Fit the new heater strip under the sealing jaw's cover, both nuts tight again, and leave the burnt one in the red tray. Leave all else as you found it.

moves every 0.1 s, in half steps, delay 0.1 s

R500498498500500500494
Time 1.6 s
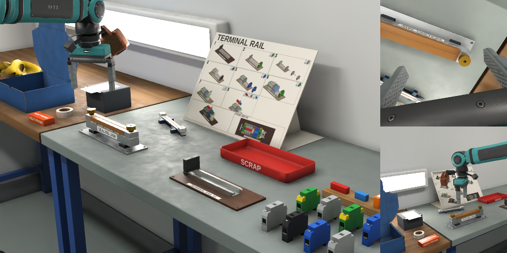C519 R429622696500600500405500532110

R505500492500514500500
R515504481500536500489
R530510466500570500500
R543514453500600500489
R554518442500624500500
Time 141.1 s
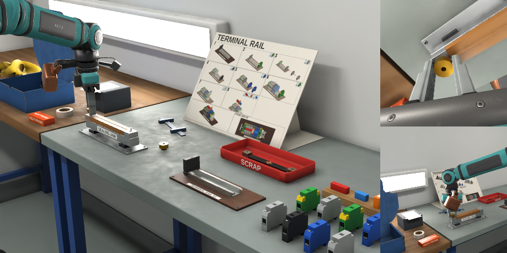C519 R424644710500600500524500403025

R498498498500644500500
R498498498500652500500
R498498500500654500500
R498498500500654500500
R498498500500656500500
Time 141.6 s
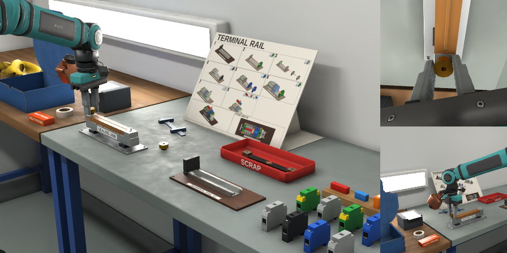C519 R424645710500600500434500425025

R498498500500656500500
R498498500500656500500
R498498500500656500500
R500498500500656500500
R500498500500656500500
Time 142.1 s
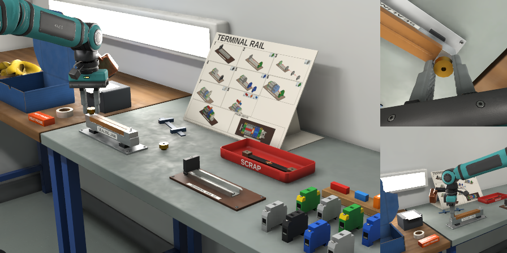C519 R423645710500600500402500519025

R500498500500656500500
R500498500500656500500
R500498500500654500500
R500498500500654500500
R500498500500656500500
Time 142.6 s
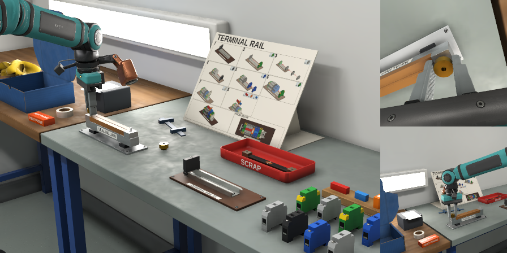C519 R423645710500600500467500594025

R500498500500656500500
R500498500500656500500
R500498500500656500500
R500498498500656500500
R500498498500656500500
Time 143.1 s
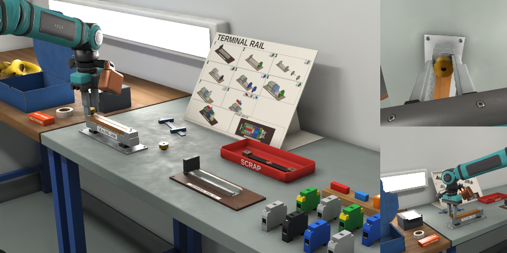C519 R423645710500600500565500576025

R500498498500654500500
R500498498500636500500
R500498498500612500500
R500498498500574500500
R500498498500542500500
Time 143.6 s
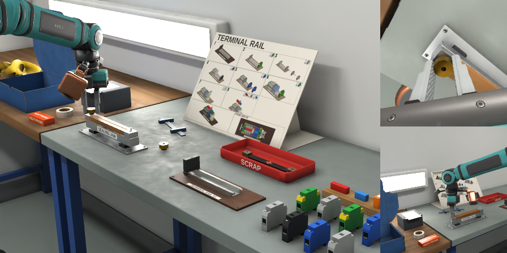C519 R423645710500600500600500492025

hold
hold
hold
hold
R500498498500500500511
hold
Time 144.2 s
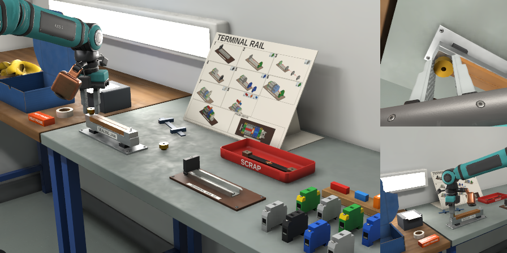C519 R423645710500600500598500480025

hold
hold
R498498500500496500500
R498498500500462500500
R498498498500416500500
R500496498500378500500
